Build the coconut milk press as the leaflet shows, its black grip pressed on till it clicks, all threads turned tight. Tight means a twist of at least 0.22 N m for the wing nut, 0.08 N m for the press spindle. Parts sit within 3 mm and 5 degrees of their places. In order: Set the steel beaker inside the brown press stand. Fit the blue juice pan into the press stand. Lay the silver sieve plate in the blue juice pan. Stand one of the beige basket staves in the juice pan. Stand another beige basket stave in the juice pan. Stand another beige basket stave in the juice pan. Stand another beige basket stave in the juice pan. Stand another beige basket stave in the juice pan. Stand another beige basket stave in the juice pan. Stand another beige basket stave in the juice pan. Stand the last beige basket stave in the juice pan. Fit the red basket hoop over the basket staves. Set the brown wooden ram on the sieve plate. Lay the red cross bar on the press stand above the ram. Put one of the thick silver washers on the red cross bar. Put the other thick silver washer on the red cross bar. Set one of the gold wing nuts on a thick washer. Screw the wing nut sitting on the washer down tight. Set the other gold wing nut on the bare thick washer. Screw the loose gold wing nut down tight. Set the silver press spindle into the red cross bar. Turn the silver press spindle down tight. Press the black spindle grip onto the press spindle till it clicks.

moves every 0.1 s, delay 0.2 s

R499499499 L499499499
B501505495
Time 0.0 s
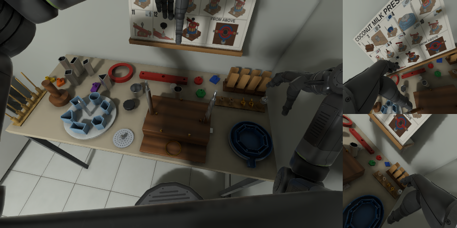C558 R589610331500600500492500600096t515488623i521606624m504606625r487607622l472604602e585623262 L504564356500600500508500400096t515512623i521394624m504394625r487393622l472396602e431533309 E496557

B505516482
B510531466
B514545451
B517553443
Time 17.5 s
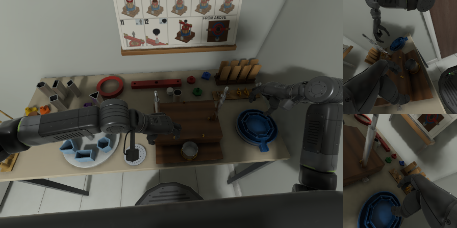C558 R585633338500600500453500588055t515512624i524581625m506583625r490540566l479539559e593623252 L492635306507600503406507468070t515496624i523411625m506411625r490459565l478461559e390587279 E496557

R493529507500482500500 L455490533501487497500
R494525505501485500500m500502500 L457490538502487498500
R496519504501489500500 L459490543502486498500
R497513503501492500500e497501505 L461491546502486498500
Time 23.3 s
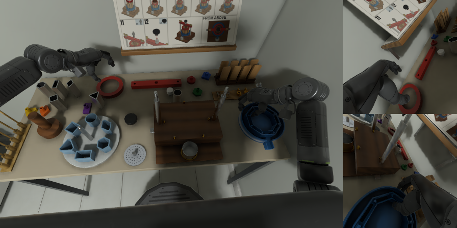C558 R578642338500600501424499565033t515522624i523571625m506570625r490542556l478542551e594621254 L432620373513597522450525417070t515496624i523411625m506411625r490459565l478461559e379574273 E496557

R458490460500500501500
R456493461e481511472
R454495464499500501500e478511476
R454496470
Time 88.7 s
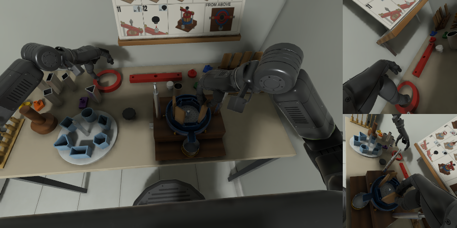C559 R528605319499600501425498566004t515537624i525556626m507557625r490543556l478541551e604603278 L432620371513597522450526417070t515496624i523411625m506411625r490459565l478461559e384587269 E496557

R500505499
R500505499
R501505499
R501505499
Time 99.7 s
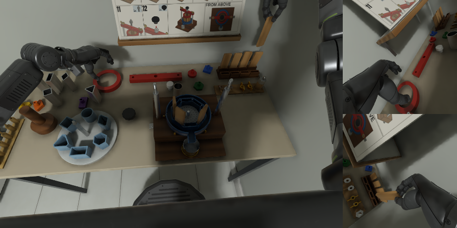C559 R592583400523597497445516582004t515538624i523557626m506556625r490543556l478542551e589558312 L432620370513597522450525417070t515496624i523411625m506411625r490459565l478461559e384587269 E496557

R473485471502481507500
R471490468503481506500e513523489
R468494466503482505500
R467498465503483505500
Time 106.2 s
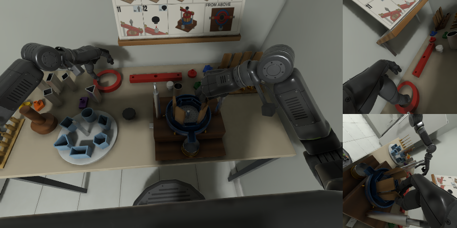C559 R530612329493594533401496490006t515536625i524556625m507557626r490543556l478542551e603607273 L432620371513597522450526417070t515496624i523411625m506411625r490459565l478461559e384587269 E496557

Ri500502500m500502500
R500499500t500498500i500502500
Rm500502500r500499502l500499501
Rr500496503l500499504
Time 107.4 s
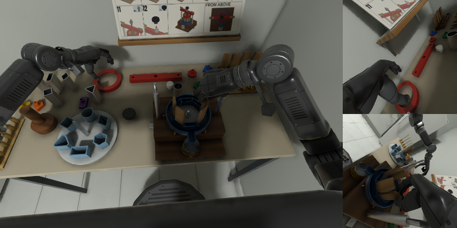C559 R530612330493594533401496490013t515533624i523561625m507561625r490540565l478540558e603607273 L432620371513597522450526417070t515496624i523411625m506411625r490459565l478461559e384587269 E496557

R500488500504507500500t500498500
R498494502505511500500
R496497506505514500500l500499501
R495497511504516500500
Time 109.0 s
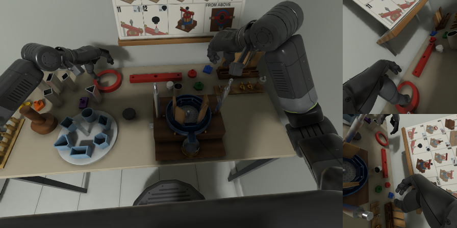C559 R544594356524593528425500566017t515531624i523563625m507563625r490540566l479539560e593602289 L432620371513597522450526417070t515496624i523411625m506411625r490459565l478461559e384587269 E496557

R550493529497517501500
R546499527497515501500
R543502527498513501500
R540507528498512500500
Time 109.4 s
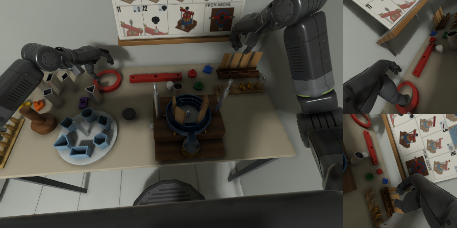C559 R563591368528594516443503582017t515531624i523563625m507563625r490540566l479539560e597595293 L432620371513597522450526417070t515496624i523411625m506411625r490459565l478461559e384588269 E496557

R540511530499512500500
R538517532499512500500
R538523536500513500500
R535529538501513500500
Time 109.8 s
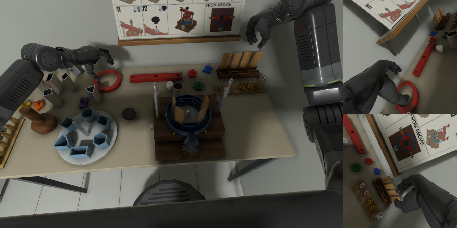C559 R579595379529595508458505591017t515531624i523563625m507563625r490540566l479539560e598591294 L432620371513597522450525417070t515496624i523411625m506411625r490459565l478461559e384588269 E496557

R532533539502512499500
R529535538503511499500
R526536537503511498500
R523534533504510498500
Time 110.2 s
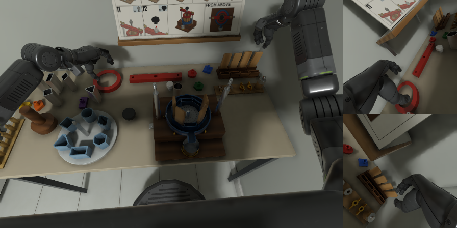C559 R593607394530595503474505596017t515531624i523563625m507563625r490540566l479539560e595588298 L432620371513597522450525417070t515496624i523411625m506411625r490459565l478461559e384587269 E496557

R519530529504509498500
R514523521504507498500
R509515514504504498500
R505508507
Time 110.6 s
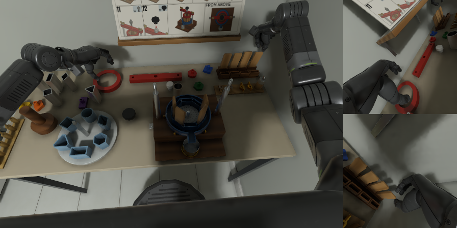C559 R602620406532595502488502599017t515531624i523563625m507563625r490540566l479539560e589584304 L432620370513597522450525417070t515496624i523411625m506411625r490459565l478461559e384587269 E496557

hold
hold
hold
R499499499500501500500
hold
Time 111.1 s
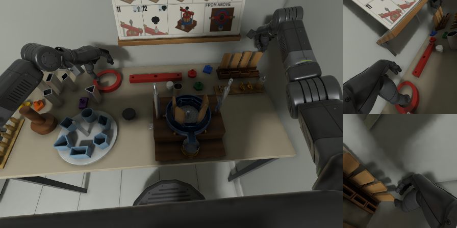C559 R604623409534594504490500599017t515531624i523563625m507563625r490540566l479539560e586582306 L432620370513597522450525417070t515496624i523411625m506411625r490459565l478461559e384587269 E496557

hold
R500505498
R501512498
R501515497
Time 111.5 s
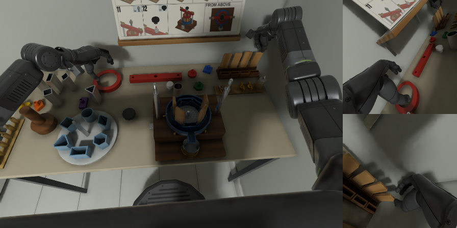C559 R604623409534594503491500600017t515531624i523563625m507563625r490540566l479539560e586582306 L432620370513597522450525417070t515496624i523411625m506411625r490459565l478461559e384587269 E496557

R501512498
R500507498
hold
hold
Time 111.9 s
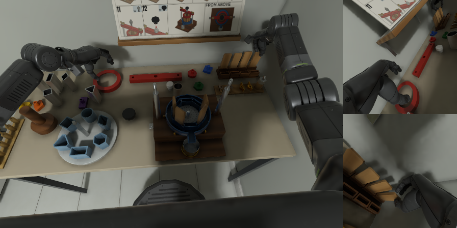C559 R604629409534594503491500600017t515531624i523563625m507563625r490540566l479539560e585584306 L432620370513597522450525417070t515496624i523411625m506411625r490459565l478461559e384587269 E496557

Rt500503500i500498500m500498500
Rt500505500i500496500m500495500
Ri500496500
Rt500504500i500496500m500495500
Rt500504500i500496500m500495500
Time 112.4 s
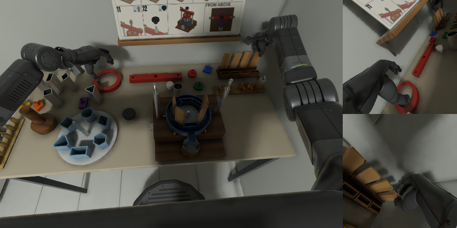C559 R604629409534594503491500600013t515533624i524561625m507561625r490540566l479539560e585584306 L432620370513597522450525417070t515496624i523411625m506411625r490459565l478461559e384587269 E496557

Rt500501500i500495500m500495500
Ri500498500m499499500
Rt501508497i499498499m499498498r500500499l500500499
Rt501516495i499496498m499495497r500500497l501500497
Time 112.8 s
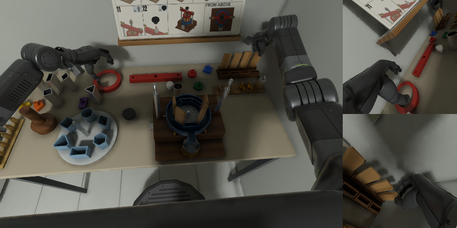C559 R604629409534594503491500600006t515535625i524557626m507556626r490540566l479539560e585584306 L432620370513597522450525417070t515496624i523411625m506411625r490459565l478461559e384587269 E496557

Rt502519493i499493497m500492496
Ri499492497r500500497l501501497
Rr500500497l501501497
Ri498492497m499491496r500500497
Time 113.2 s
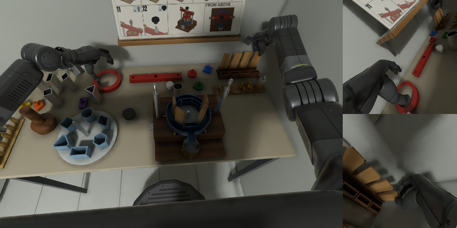C559 R604629409534594503491500600004t515537624i524557625m506556625r490540564l479539558e585584306 L432620370513597522450525417070t515496624i523411625m506411625r490459565l478461559e384587269 E496557

Rt501516494r500500497l500500498
Rr500500497l500500498
hold
R500498499r500501497l500501498
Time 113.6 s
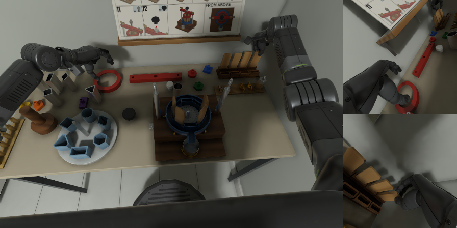C559 R604629409534594503491500600004t515537624i524557625m507556625r490540560l479540554e585584306 L432620370513597522450525417070t515496624i523411625m506411625r490459565l478461559e384587269 E496557

Re506494500
Re511490500
Rr499501499l500501499e513488500
Re511489500
Re509488501
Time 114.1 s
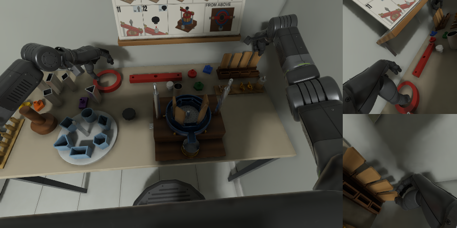C559 R604629409534594503491500600004t515537624i524557625m507556625r490541557l479541552e587582306 L432620370513597522450525417070t515496624i523411625m506411625r490459565l478461559e384587269 E496557

Rr500502499e508487501
Re507487501
Re506487502
Re506487502
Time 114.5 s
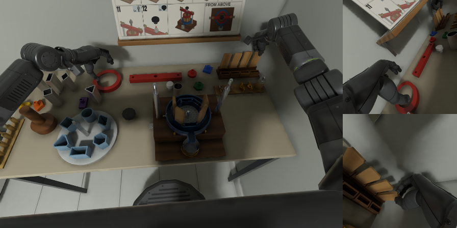C559 R604629409534594503491500600004t515537624i524557625m507556625r490542556l478542551e592578305 L432620370513597522450526417070t515496624i523411625m506411625r490459565l478461559e383587269 E496557

Re504486502
Re503486503
Re502486503
Re501487503
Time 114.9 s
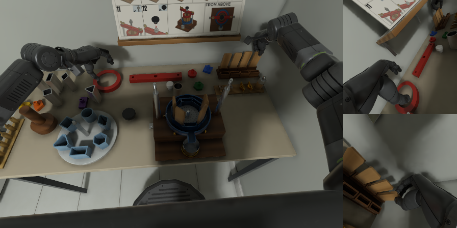C559 R604629409534594503491500600004t515537624i524557625m507556625r490543556l478542551e594573306 L432620370513597522450525417070t515496624i523411625m506411625r490459565l478461559e384587269 E496557

Re501486502
Re500486504
Re499486504
Re497487504
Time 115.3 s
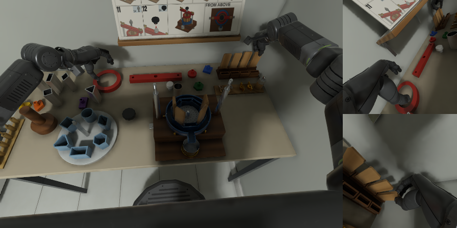C559 R604629409534594503491500600004t515537624i524557625m507556625r490543556l478542551e595567307 L432620370513597522450525417070t515496624i523411625m506411625r490459565l478461559e384587269 E496557

Re496487504
Re495487504
Re495488505
Re494488505
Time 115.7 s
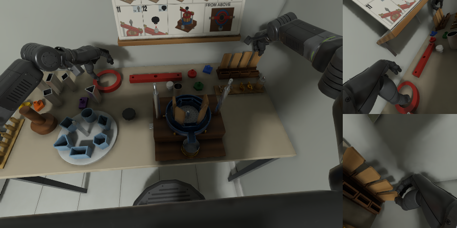C559 R604629409534594503491500600004t515537624i524557625m507556625r490543556l478542551e595562308 L432620370513597522450526417070t515496624i523411625m506411625r490459565l478461559e383587269 E496557

Re493489505
hold
Re495495503
hold
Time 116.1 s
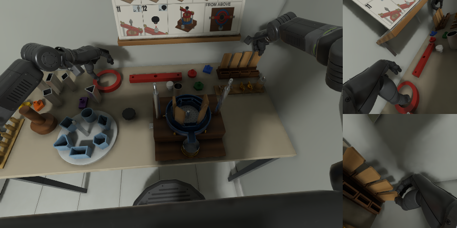C559 R604629409534594503491500600004t515537624i524557625m507556625r490543556l478542551e593556310 L432620370513597522450525417070t515496624i523411625m506411625r490459565l478461559e384587269 E496557

hold
hold
R500490498
R500480498e508492497
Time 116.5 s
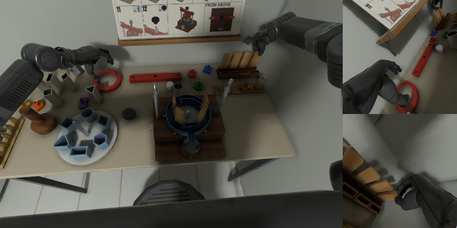C559 R604629409534594503491500600004t515537624i524557625m507556625r490543556l478542551e592555310 L432620370513597522450525417070t515496624i523411625m506411625r490459565l478461559e384587269 E496557

R499467496500500499500e514486493
R496461492499500499500e516480491
R493455488498500499500
R489456484
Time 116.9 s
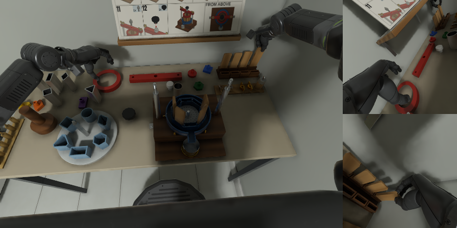C559 R604621408534594503491500600004t515537624i524557625m507556625r490543556l478542551e595552309 L432620370513597522450525417070t515496624i523411625m506411625r490459565l478461559e383588269 E496557

R485457482498500500500
R482459480498500500500
R476458477498501499500
R472457473498501499500e506470489
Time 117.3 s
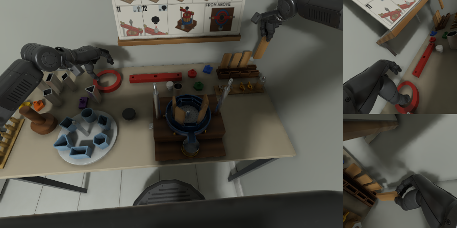C559 R600604402535594501491502600004t515537624i524557625m507556625r490543556l478542551e602540304 L432620370513597522450525417070t515496624i523411625m506411625r490459565l478461559e383587269 E496557

R467458470498501499500
R465461467498502499500
R462466465499502499500
R460470463500502499500
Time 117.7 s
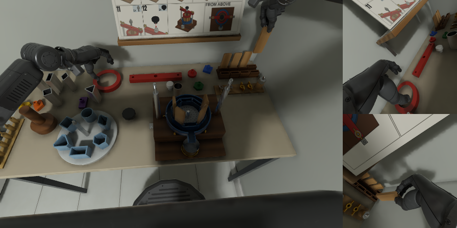C559 R589588392536593499492504600004t515537624i524557625m507556625r490543556l478542551e606529298 L432620370513597522450525417070t515496624i523411625m506411625r490459565l478461559e384587269 E496557

R459476463e498480492
R458481464501501500500e495480494
R456488464501501501500e492483498
R454494464502501501500e490487501
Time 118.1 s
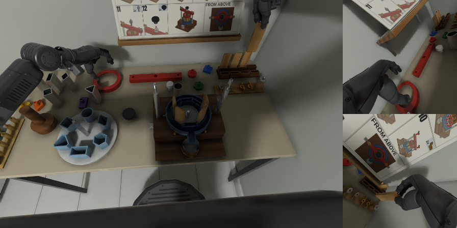C559 R573577378537593499494504600004t515537624i524557625m507556625r490543556l478542551e607521294 L432620371513597522450525417070t515496624i523411625m506411625r490459565l478461559e384587269 E496557

R452501465502500502500e487490505
R450506466503499502500e483491508
R449510465503499503500e480492511
R450513465503498503500e477494513
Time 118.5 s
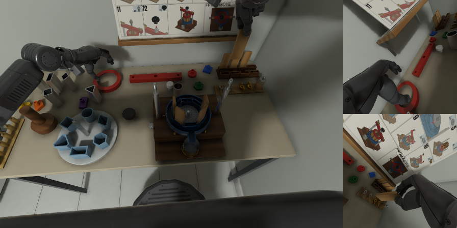C559 R555576365536593502495500600004t515537624i524557625m507556625r490543556l478542551e604515294 L432620371513597522450525417070t515496624i523411625m506411625r490459565l478461559e384588269 E496557

R453517464502498503500e474496515
R456519463502498502500e471498516
R459520461e468498516
R462521457501499501500e466501517
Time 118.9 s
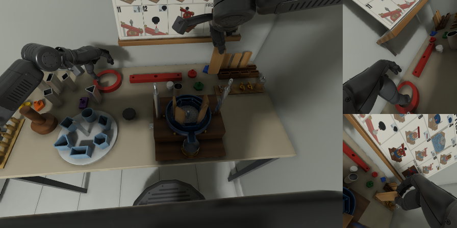C559 R535582351533594506492496600004t515537624i524557625m507556625r490543556l478542551e595512299 L432620371513597522450525417070t515496624i523411625m506411625r490459565l478461559e384588269 E496557

R469522454500499501500e467501515
R476523451e468503514
R485522453498499500500e470504511
R492520457498499499500e473504509
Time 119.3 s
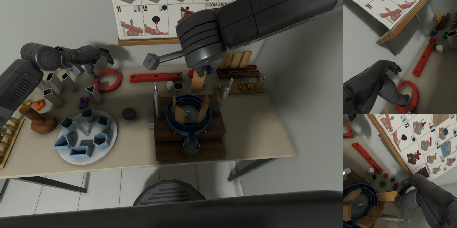C559 R521590334532594508491494599004t515537624i524557625m507556625r490543556l478542551e582512305 L432620371513597522450526417070t515496624i523411625m506411625r490459565l478461559e384587269 E496557

R497518463497500499500t500515495i498491497
R499517469
R500516480498500499500
R501515489499500499500
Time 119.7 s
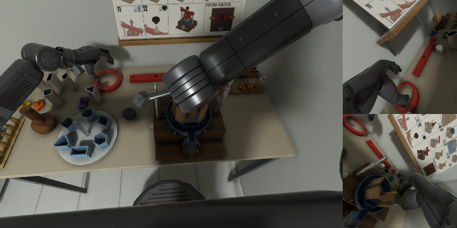C559 R518599318533594506490497599004t515537624i523556625m507556625r490543556l478542551e572514309 L432620371513597522450526417070t515496624i523411625m506411625r490459565l478461559e384588269 E496557

R501509496
hold
hold
R501499499
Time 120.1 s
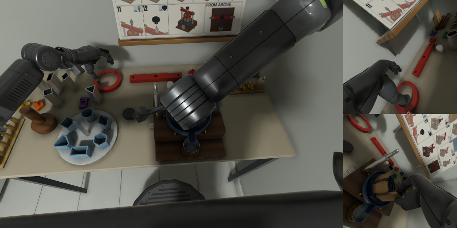C559 R518604314534594505490498600004t515537624i523556625m507556625r490543556l478542551e567517311 L433620371513597522450526417070t515496624i523411625m506411625r490459565l478461559e384587269 E496557

hold
R502500499
R503502499501500501500t502517494m499492496
R503503499
R502504499501500501500
R501505500
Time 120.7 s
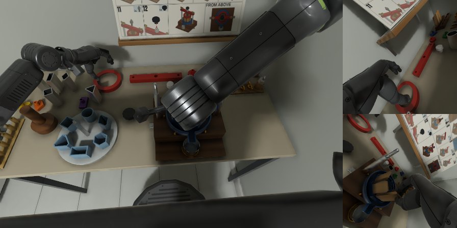C559 R518604314533594506490497599004t515537624i523556625m507556625r490543556l478542551e567518312 L432620371513597522450526417070t515496624i523411625m506411625r490459565l478461559e384587269 E496557

R501506499
R501505499
R501505499
R501505499
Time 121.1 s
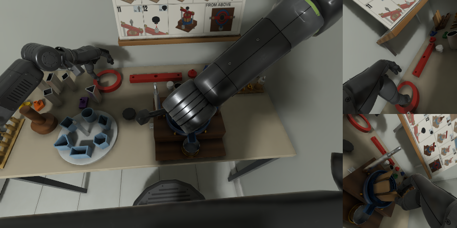C559 R518607314533594506490497599004t515537624i523556625m507556625r490543556l478542551e567519312 L432620371513597522450526417070t515496624i523411625m506411625r490459565l478461559e384588269 E496557

R501505499
R501505499
R501505499
R501505499
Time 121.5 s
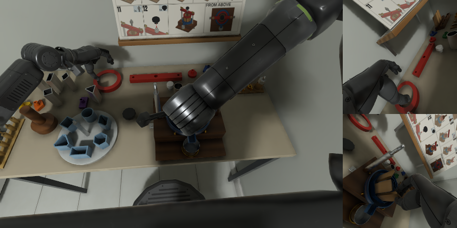C559 R518609314533594506490497599004t515537624i523556625m507556625r490543556l478542551e566521313 L432620371513597522450526417070t515496624i523411625m506411625r490459565l478461559e384588269 E496557

R501505499
R501505499
R501505499
R501503499
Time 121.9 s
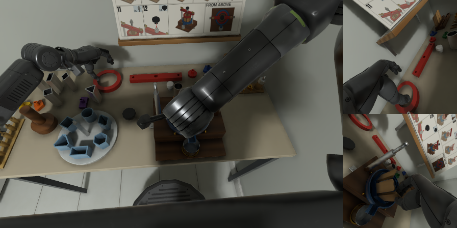C559 R518611314533594506490497599004t515537624i523556625m507556625r490543556l478542551e565523314 L432620371513597522450526417070t515496624i523411625m506411625r490459565l478461559e384588269 E496557

R501499499
hold
hold
hold
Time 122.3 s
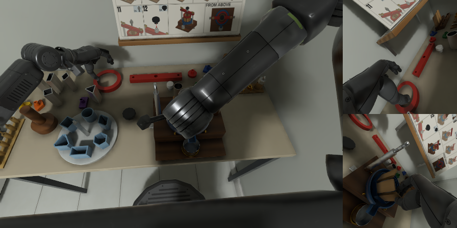C558 R518612315533594506490497599004t515537624i523556625m507556625r490543556l478542551e565524314 L432620371513597522450526417070t515496624i523411625m506411625r490459565l478461559e384587269 E496557

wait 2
Rt501511497i499495498m499495498
Rt500503499i500499499m500499499
Rt500499500i500501500m500501500
Rt500499500i500501500m500501500
Rt500498500i500502500m500502500
Rt500498500i500503500m500503500
Rt500497500
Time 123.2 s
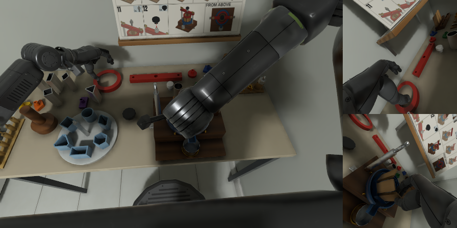C559 R518612315533594506490497599008t514535625i523557625m506557625r490543556l478542551e565524314 L432620371513597522450526417070t515496624i523411625m506411625r490459565l478461559e384587269 E496557

Rt500499500i500502500m500502500r500499502l500499501
Rt501500500r500497503l500499504
Rr500498506l500499503
Rr500499504l501499505
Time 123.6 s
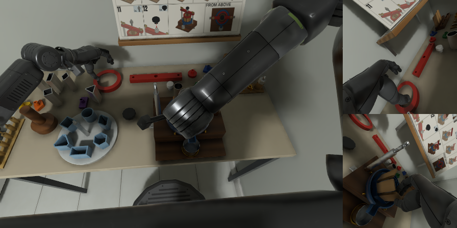C559 R518612314533594506490497599013t514532625i523560625m506560625r490542557l478541552e565524314 L433620371513597522450526417070t515496624i523411625m506411625r490459565l478461559e384587269 E496557

Rl500500503
Rr500500502l500500503
Rr500500502l500500502
R501493499r500500502
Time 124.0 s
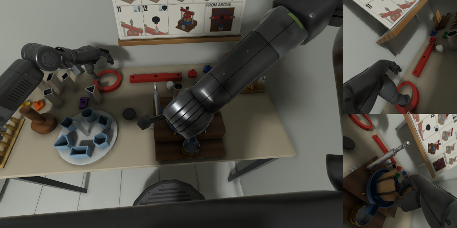C559 R518612314533594506490497599013t515533625i523560625m506560625r490541562l478540557e565524314 L432620371513597522450526417070t515496624i523411625m506411625r490459565l478461559e384588269 E496557

R501485499t500499500i500501500m500501500r500500502
R502480504500500502500t500498500i500503500m500503500r500500502l501500501
R503482511498500505500r500500502
R505490523496500508500l501499501
R507499535495500510500t500499500
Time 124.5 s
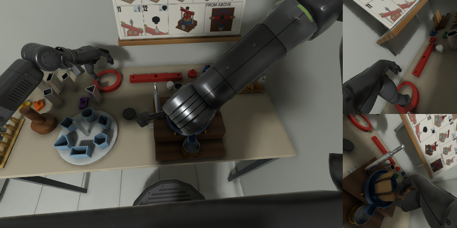C559 R518608315532595506490497599014t515532625i523561625m506561625r490540565l478540559e567521313 L433620371513597522450526417070t515496624i523411625m506411625r490459565l478461559e384587269 E496557

R510509545494500510500e541513492
R512517551494500511500e536519493
R515523552495500511500e533523494
R518527551495500511500e529527495
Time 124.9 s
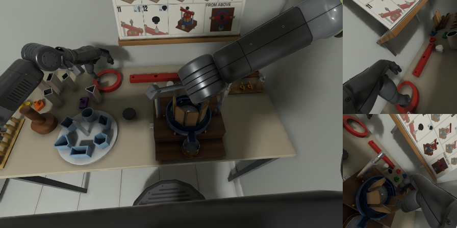C559 R520607327521598500491502600018t515531625i523563625m506563625r490540566l479539560e583522310 L432620371513597522450526417070t515496624i523411625m506411625r490459565l478461559e384588269 E496557

R520528549496499511500e525528495
R522529547496499511500e519526496
R524531546496499512500e516526497
R526531545497499512500e513526497
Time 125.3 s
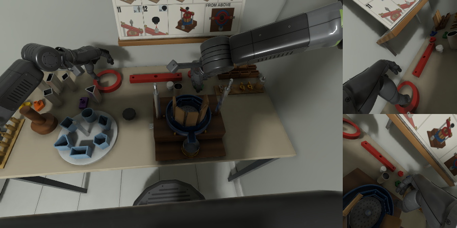C559 R525617348506599492489509599018t515531625i523563625m506563625r490540566l479539560e594532307 L432620371513597522450526417070t515496624i523411625m506411625r490459565l478461559e384588269 E496557

R528531544497499513500e512531497
R529531543497498514500e510536497
R531525542498498515500e509538496
R533518539500498515500e507538496
